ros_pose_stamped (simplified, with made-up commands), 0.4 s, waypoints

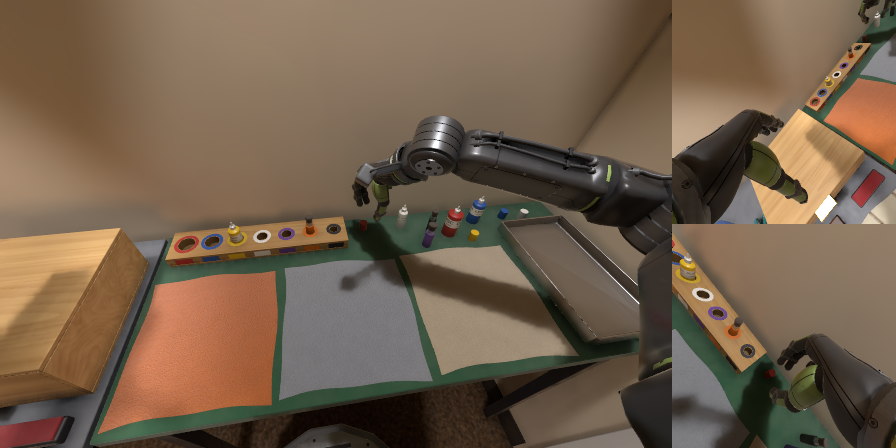R 519 -142 113, 3 1 -100, 93 36 3, 37, tips 15 21 124, 24 72 125, 6 73 125, -10 40 66, -22 39 59. L 318 451 312, -1 0 -100, -94 34 1, 96, tips 15 12 123, 21 -106 124, 4 -106 125, -13 -107 122, -28 -104 102. Base. Head -8 45. Camera 102 -10 494, 70 -10 -71, -14 -99 0
right_pose: {position: {x: 0.5194, y: -0.1423, z: 0.1133}, orientation: {x: 0.567, y: 0.824, z: 0.011, w: 0.012}}
right_gripper: {position: 0.0367}
right_thumb: {thumb_x: 0.0150, thumb_y: 0.0209, thumb_z: 0.1244}
right_index: {index_x: 0.0241, index_y: 0.0725, index_z: 0.1252}
right_middle: {middle_x: 0.0061, middle_y: 0.0726, middle_z: 0.1255}
right_ring: {ring_x: -0.0098, ring_y: 0.0400, ring_z: 0.0661}
right_little: {little_x: -0.0216, little_y: 0.0394, little_z: 0.0595}
left_pose: {position: {x: 0.3185, y: 0.4507, z: 0.3119}, orientation: {x: 0.575, y: -0.818, z: -0.002, w: 0.004}}
left_gripper: {position: 0.0960}
left_thumb: {thumb_x: 0.0151, thumb_y: 0.0120, thumb_z: 0.1231}
left_index: {index_x: 0.0211, index_y: -0.1057, index_z: 0.1242}
left_middle: {middle_x: 0.0040, middle_y: -0.1062, middle_z: 0.1253}
left_ring: {ring_x: -0.0125, ring_y: -0.1069, ring_z: 0.1215}
left_little: {little_x: -0.0281, little_y: -0.1044, little_z: 0.1022}
base: {forward: 0.0000, left: 0.0000, turn_left: 0.000}
head: {pan: -0.139, tilt: 0.784}

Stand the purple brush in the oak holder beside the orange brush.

right_pose: {position: {x: 0.4933, y: -0.2686, z: 0.1008}, orientation: {x: 0.528, y: 0.849, z: 0.008, w: 0.004}}
right_thumb: {thumb_x: 0.0151, thumb_y: 0.0210, thumb_z: 0.1244}
right_middle: {middle_x: 0.0060, middle_y: 0.0726, middle_z: 0.1254}
right_ring: {ring_x: -0.0099, ring_y: 0.0400, ring_z: 0.0659}
right_little: {little_x: -0.0214, little_y: 0.0395, little_z: 0.0588}
left_pose: {position: {x: 0.3182, y: 0.4503, z: 0.3126}, orientation: {x: 0.575, y: -0.818, z: -0.003, w: 0.004}}
base: {forward: 0.0001, left: 0.0000, turn_left: 0.000}
head: {pan: -0.139, tilt: 0.783}
